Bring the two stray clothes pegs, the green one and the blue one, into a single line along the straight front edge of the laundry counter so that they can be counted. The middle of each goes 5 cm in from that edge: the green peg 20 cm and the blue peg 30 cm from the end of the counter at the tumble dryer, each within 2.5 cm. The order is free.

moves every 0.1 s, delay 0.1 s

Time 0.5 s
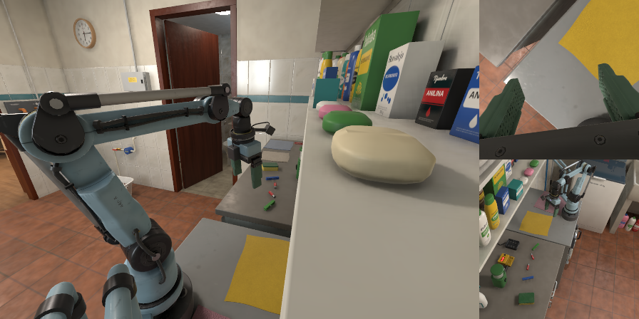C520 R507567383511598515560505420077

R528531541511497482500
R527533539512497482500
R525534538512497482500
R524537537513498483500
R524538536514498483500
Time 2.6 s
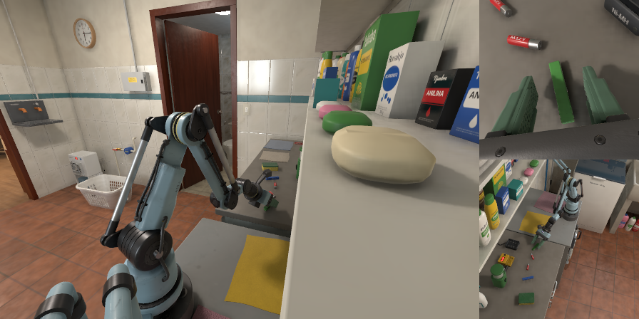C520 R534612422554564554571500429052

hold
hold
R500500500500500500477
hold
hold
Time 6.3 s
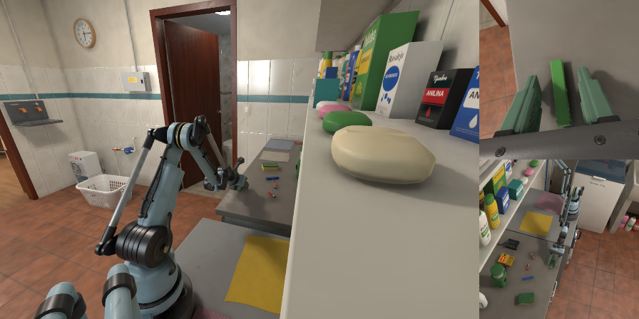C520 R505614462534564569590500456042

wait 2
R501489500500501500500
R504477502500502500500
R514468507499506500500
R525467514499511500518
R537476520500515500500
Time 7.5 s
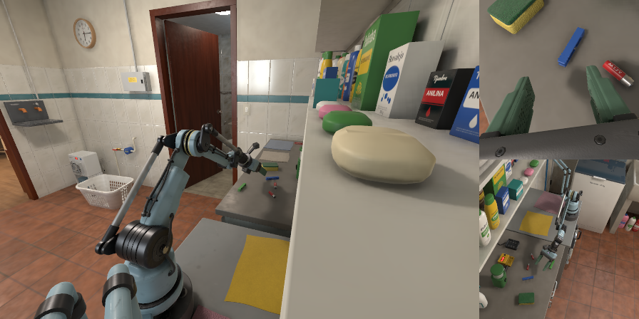C520 R529601476556562555570499429060

R529505516503510498500
R521504511503507498500
R511502506502504499500
hold
hold
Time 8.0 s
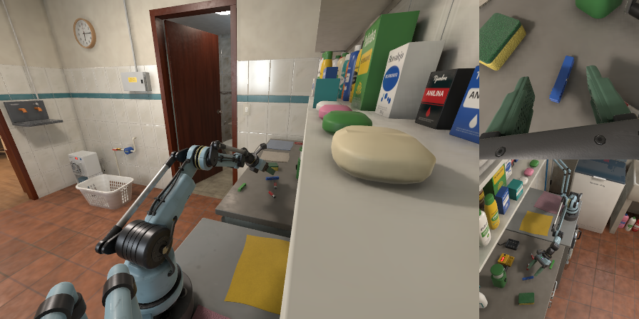C520 R540602481565559548560500420060

hold
R505508505499500500500
R511516510498500501500
R515522512498500502500
R513523510499500502481
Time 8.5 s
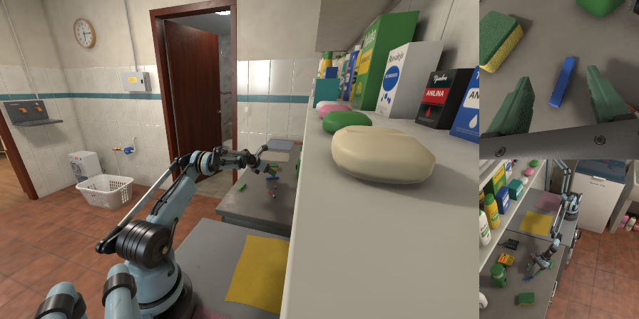C520 R543606484564560547560500420060

R510520507
R506515505
R503508503
hold
hold
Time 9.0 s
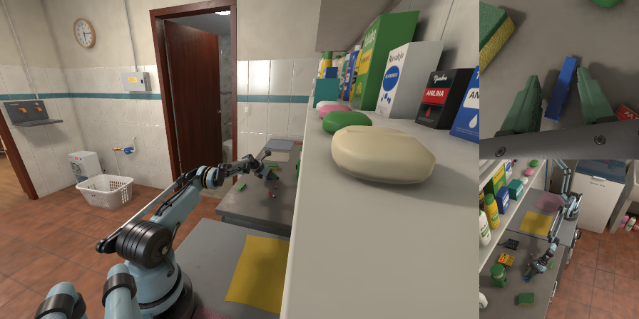C520 R546614487563561547560500420041

R500500500500500500468
hold
hold
hold
R500499500500500500494
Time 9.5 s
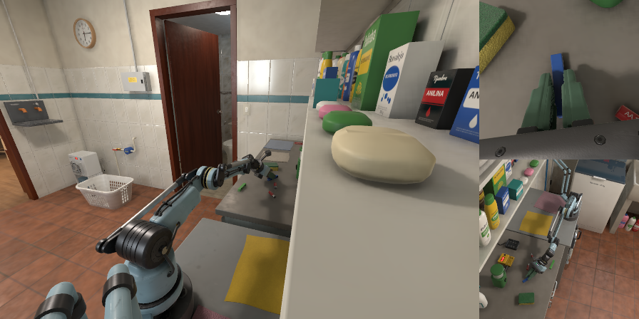C520 R546614487563561547560500420013

R498490499
R496480499
R492474499
R489476499
R491485499
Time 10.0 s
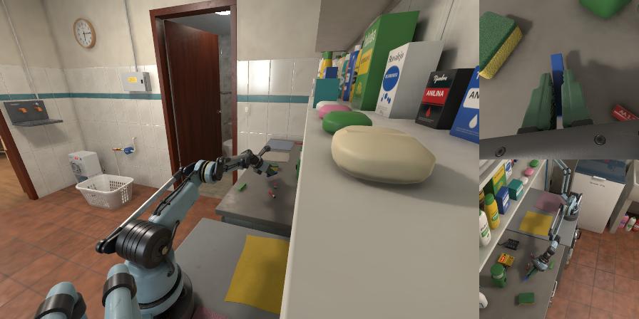C520 R544606486563561547560500420013

R496494499
hold
hold
R489497500499495501500
R477494499498490502500
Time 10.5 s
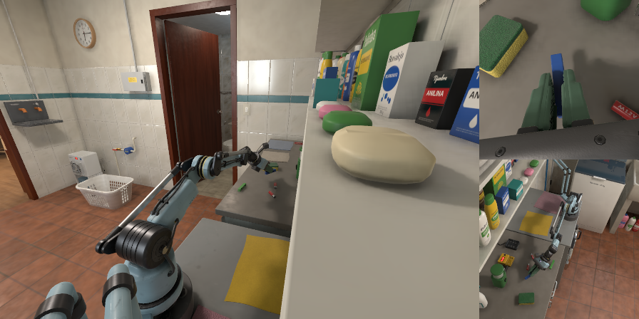C520 R543604486563561547560500420013

R463493498498484502500
R455495496499481501500
R450499495500479500500
R450506495500479500500
R458517497501481500500
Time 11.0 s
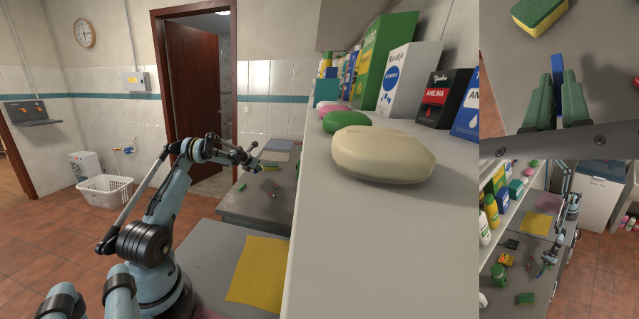C520 R521602484545563564582500443013

R468526498502484500500
R482528498
R492524499500496500500
R498515500
R500508500500499500529
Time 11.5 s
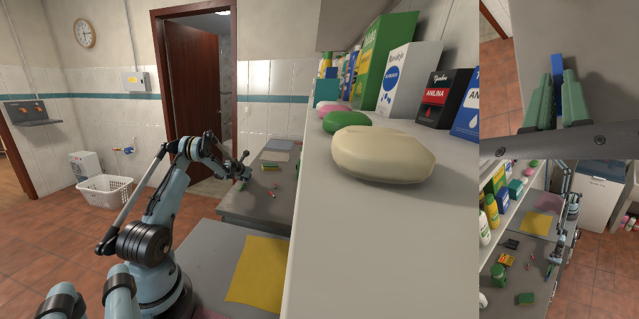C520 R512613484535562571590500456013

R501503500500500500500
hold
hold
hold
hold
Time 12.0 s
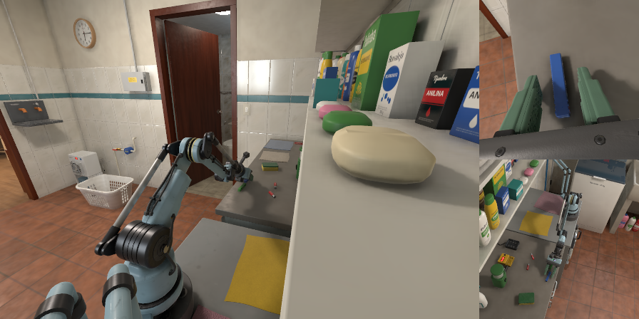C520 R512614484535562571590500456042

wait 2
R499488499
R498476497
R496463492
R494457488
R492456483
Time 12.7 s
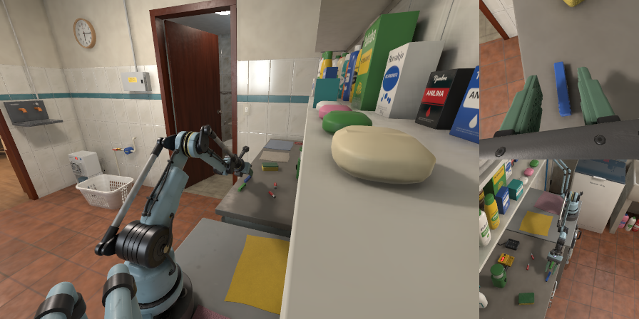C520 R511604482535562570590500456042

R491460481
R492469483
R493478487
R496488492
R498496497
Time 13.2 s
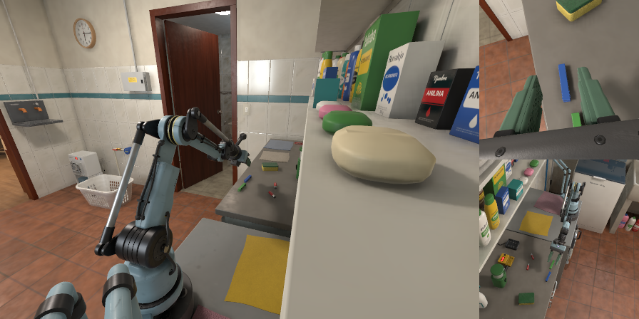C520 R507588474535562570590500456042

hold
hold
hold
R500500500
hold
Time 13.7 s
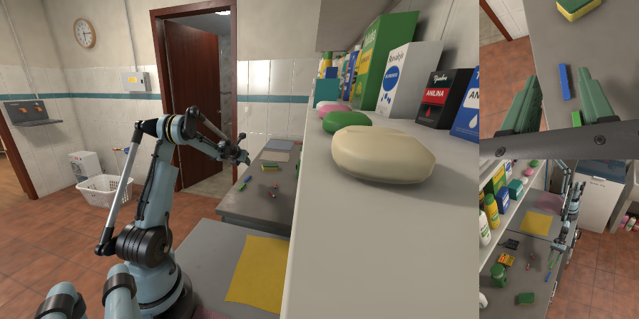C520 R507587474535562571590500456042

hold
hold
hold
hold
hold
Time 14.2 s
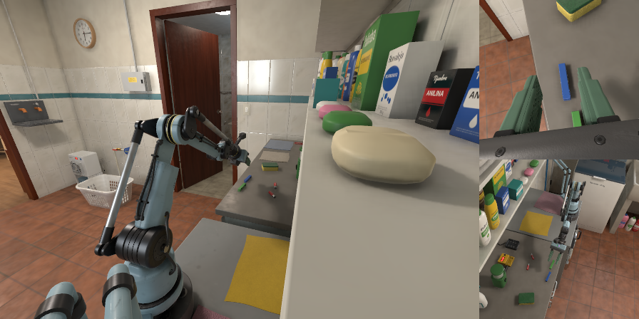C520 R507587474535562571590500456042

done
